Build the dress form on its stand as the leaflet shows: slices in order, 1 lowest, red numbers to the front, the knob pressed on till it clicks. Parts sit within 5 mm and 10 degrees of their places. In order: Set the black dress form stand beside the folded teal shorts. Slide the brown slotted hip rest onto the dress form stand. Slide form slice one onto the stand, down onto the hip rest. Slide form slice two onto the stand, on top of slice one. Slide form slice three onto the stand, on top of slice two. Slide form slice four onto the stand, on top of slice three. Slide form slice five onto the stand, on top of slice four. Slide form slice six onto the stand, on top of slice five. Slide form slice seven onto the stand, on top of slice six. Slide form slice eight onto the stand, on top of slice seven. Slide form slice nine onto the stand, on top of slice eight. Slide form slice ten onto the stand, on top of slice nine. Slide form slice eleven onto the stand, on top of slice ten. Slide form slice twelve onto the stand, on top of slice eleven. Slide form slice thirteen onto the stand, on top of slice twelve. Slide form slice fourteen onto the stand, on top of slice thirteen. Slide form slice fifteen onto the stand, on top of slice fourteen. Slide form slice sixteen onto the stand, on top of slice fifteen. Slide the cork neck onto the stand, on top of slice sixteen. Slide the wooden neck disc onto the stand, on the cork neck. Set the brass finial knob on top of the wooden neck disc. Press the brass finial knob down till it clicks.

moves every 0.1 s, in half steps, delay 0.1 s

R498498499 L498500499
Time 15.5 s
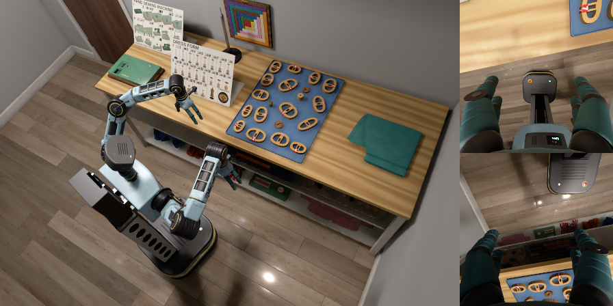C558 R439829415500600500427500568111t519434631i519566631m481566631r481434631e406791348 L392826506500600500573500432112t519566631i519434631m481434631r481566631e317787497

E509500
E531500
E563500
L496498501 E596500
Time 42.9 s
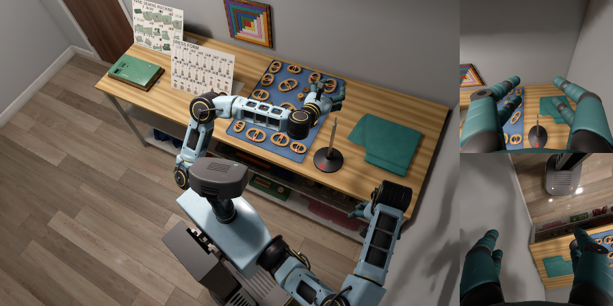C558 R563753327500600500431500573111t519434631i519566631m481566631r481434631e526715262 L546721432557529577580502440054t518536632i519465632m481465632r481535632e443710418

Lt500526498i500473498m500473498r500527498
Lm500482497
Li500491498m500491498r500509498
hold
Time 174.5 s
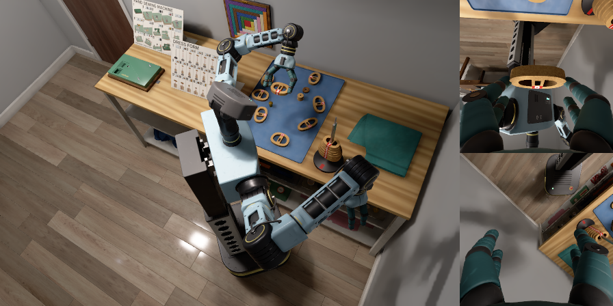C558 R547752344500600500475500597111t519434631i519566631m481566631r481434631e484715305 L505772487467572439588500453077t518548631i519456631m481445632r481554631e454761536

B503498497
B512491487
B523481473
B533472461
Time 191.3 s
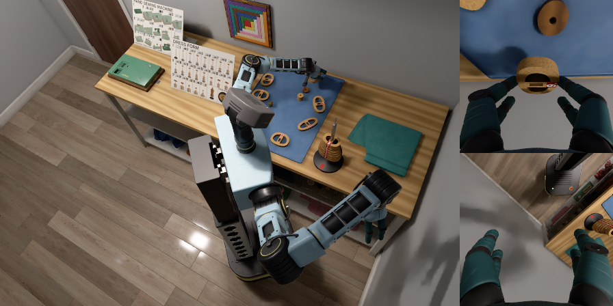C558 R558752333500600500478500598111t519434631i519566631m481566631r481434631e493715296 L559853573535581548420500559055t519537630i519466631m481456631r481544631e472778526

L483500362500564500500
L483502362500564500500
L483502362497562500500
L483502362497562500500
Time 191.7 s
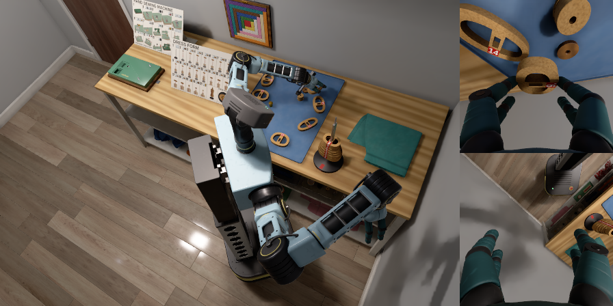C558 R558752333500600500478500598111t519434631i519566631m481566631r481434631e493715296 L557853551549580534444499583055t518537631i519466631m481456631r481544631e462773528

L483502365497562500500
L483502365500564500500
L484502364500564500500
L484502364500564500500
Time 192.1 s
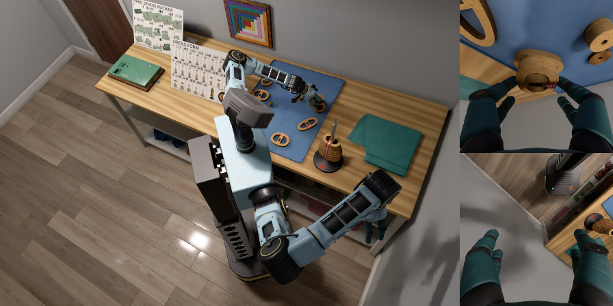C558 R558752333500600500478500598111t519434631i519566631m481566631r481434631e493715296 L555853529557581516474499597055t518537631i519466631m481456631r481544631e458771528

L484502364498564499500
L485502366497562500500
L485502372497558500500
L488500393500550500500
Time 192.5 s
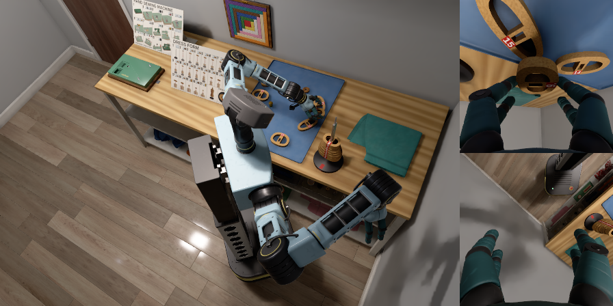C558 R558752333500600500478500598111t519434631i519566631m481566631r481434631e493715296 L553854508559581496509499600055t518537631i519466631m481456631r481544631e457771528

L490500418500538500500
L494500451500524500500
L496500473
hold
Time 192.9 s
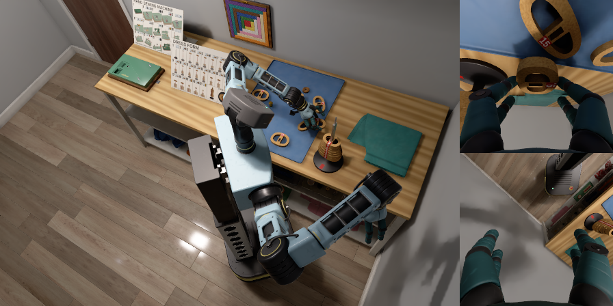C558 R558753333500600500478500598111t519434631i519566631m481566631r481434631e493715296 L552854493556581483531499595055t518537631i519466631m481456631r481544631e458772528

hold
hold
hold
B500500504
B501499515
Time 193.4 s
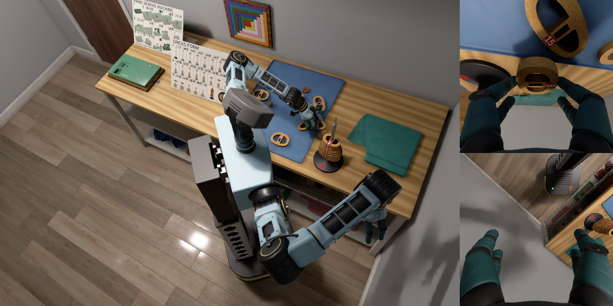C558 R558752333500600500478500598111t519434631i519566631m481566631r481434631e493715296 L551854492556581481533499594055t518537631i519466631m481456631r481544631e459772528

B502498531
B503496546
B504496558
B505495566
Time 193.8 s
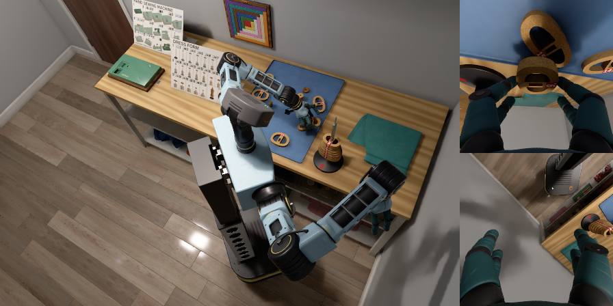C558 R564752341500600500470500595111t519434631i519566631m481566631r481434631e503715299 L544854499557581486525499597055t518537631i519466631m481456631r481544631e449773527

B505495569
B505495568
B505496562
B504497553
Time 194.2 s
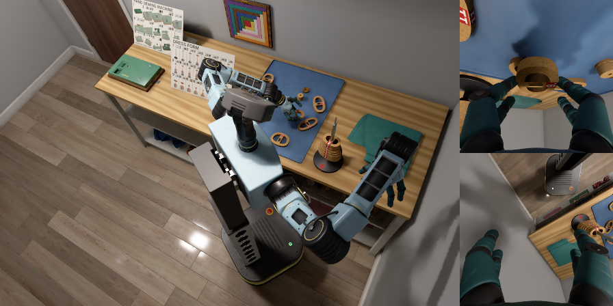C558 R576753362500600500451500587111t519434631i519566631m481566631r481434631e524715308 L525854513559581498505499600055t518537631i519466631m481456631r481544631e426772521

B503497540
B501498524
hold
hold
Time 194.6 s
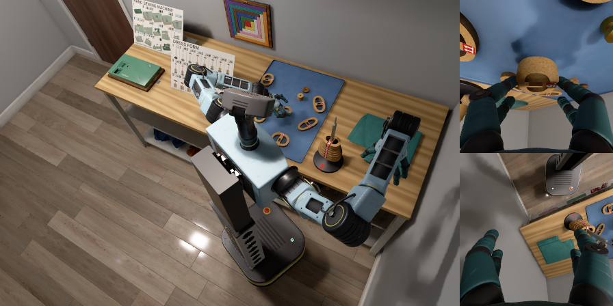C558 R581752377500600500441500581111t519434631i519566631m481566631r481434631e537715316 L511854519559581505493499600055t518537631i519466631m481456631r481544631e412772515

hold
hold
hold
L499520498
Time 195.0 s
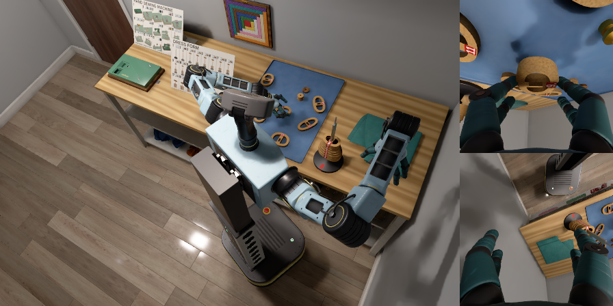C558 R581752376500600500441500581111t519434631i519566631m481566631r481434631e536715316 L511854519559581505493499600055t518537631i519466631m481456631r481544631e412772515

L497540499497500499500
L497558499
L497564499
L497558499
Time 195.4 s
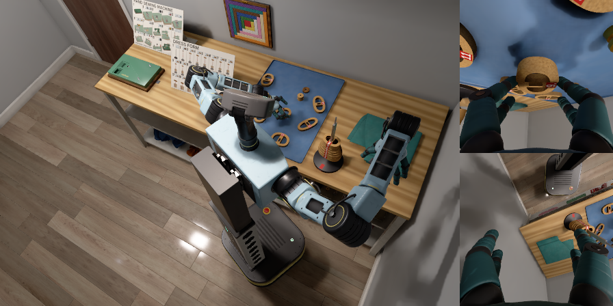C558 R581752376500600500441500581111t519434631i519566631m481566631r481434631e536715316 L511859519559581504493500600055t518537631i519466631m481456631r481544631e414775515

L499546498
L499528498500500500500
hold
hold
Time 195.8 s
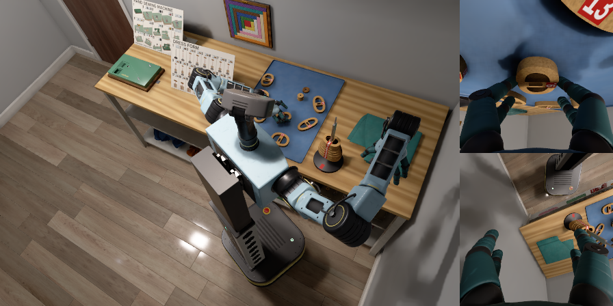C558 R581752376500600500441500581111t519434631i519566631m481566631r481434631e536715316 L511867519559581504493501600055t518537631i519466631m481456631r481544631e416779515

hold
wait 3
L498500501
hold
hold
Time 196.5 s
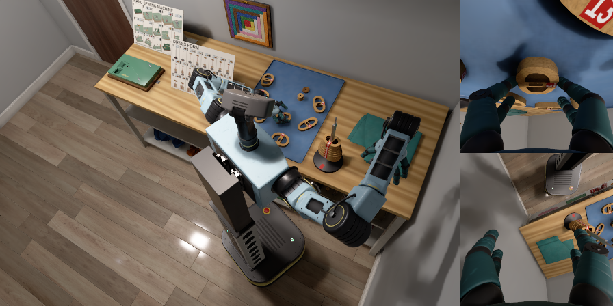C558 R581753376500600500441500581111t519434631i519566631m481566631r481434631e536715316 L511868519559581504493501600055t518537631i519466631m481456631r481544631e416779516

hold
Lt500499500i500502500
L497498499i500501500
Lt500501500i500499500m500499500r500501500
L497492499t500503500i500498500m500496500r500504500
L497474499t500505500i500496500m500495500r500505500
L497452499500504500500m500499500r500501500
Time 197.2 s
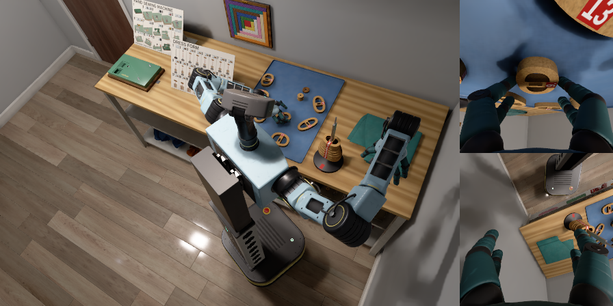C558 R581753376500600500441500581111t519434631i519566631m481566631r481434631e536715316 L511867519559581504493501600060t518539631i519463632m481454631r481545631e416779515

L497442499500522500500t500504500i500493500m500502500r500498500
L498442501500544500500
L497458504500566500500
L499474503499584498500
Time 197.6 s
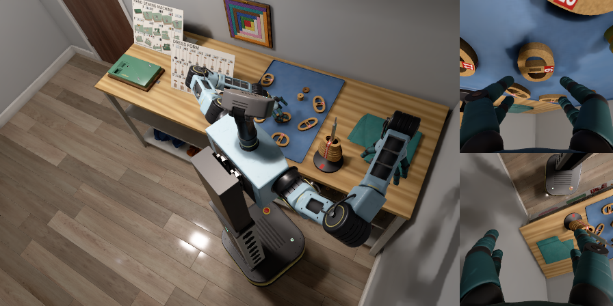C558 R581752376500600500441500581111t519434631i519566631m481566631r481434631e536715316 L510859520558581496506500600070t518544631i519457632m481455631r481545631e414775515

L501486502498596496500m500501500
L502490499498602496500
L502492499497606495500
L502492499498606496500
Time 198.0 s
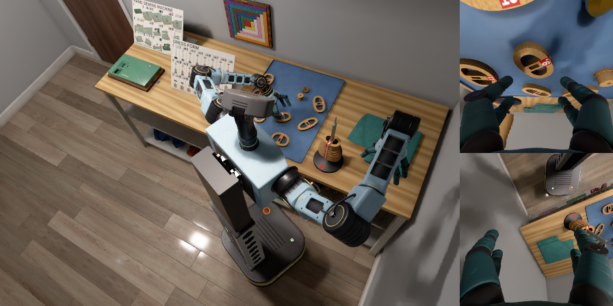C558 R581752376500600500441500581111t519434631i519566631m481566631r481434631e536715316 L510857520548582468554501584071t518544631i519456632m481455631r481545631e418776517

L502494499498606496500
L502496499499604498500e601532511
L499496498500604500500
L499496498500604500500
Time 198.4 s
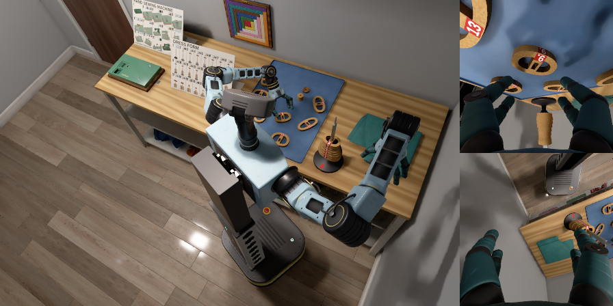C558 R581752376500600500441500581111t519434631i519566631m481566631r481434631e536715316 L510857520524580445592500540072t518544631i519456632m481456631r481545631e431783519

L499496498502604499500
L499498498503606501500
L501498497503606501500
L501498497503606501500
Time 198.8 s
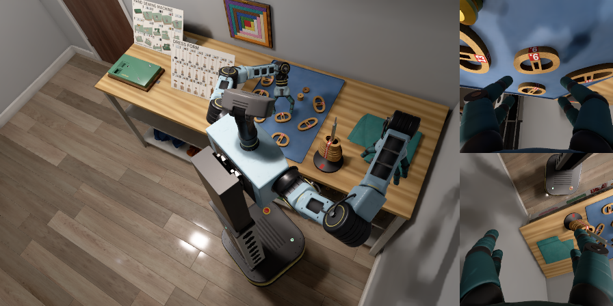C558 R581752376500600500441500581111t519434631i519566631m481566631r481434631e536715316 L509856519491580441599499484072t518544631i519456632m481456631r481545631e448786519

L500498496503604501500
L498498496503604501500
L498498496503604501500
L498498496502604499500
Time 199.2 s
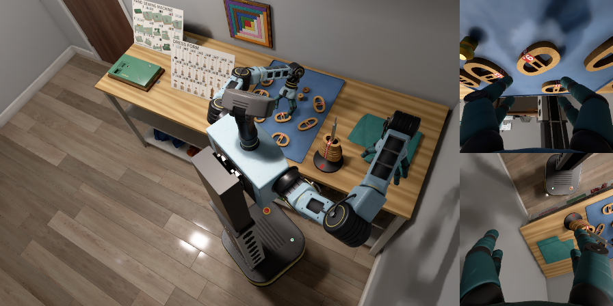C558 R581753376500600500441500581111t519434631i519566631m481566631r481434631e536715316 L509856519461581456574499433072t518544631i519456632m481456631r481545631e462786516

L496498495500602500500
L496498495500596500500
L496498495500578500500
L496498497500556500500
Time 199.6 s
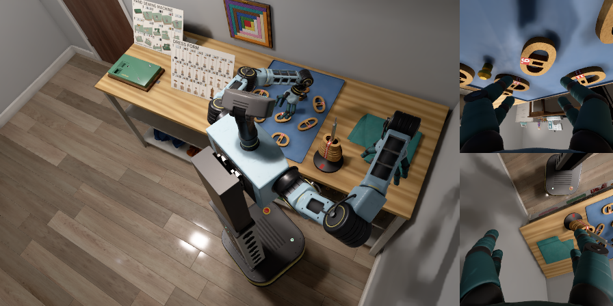C558 R581753376500600500441500581111t519434631i519566631m481566631r481434631e536715316 L508856519444581484527499404072t518544631i519456632m481456631r481545631e468785514

L497498499500534500500
hold
hold
hold
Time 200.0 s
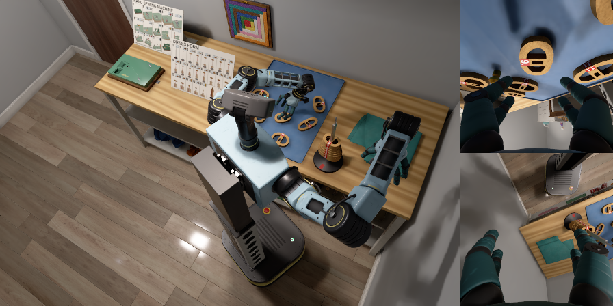C558 R581753376500600500441500581111t519434631i519566631m481566631r481434631e536715316 L508856519441581495508499400072t518544631i519456632m481456631r481545631e469784514

hold
L497516499502498499500
L495534498
L495546498
L495550498
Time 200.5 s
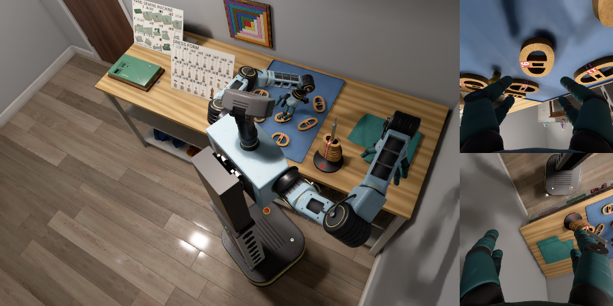C558 R581753376500600500441500581111t519434631i519566631m481566631r481434631e536715316 L508858520442581495508500400072t518544631i519456632m481456631r481545631e469785514

L497548499
L497542499
L497528499
L498514501
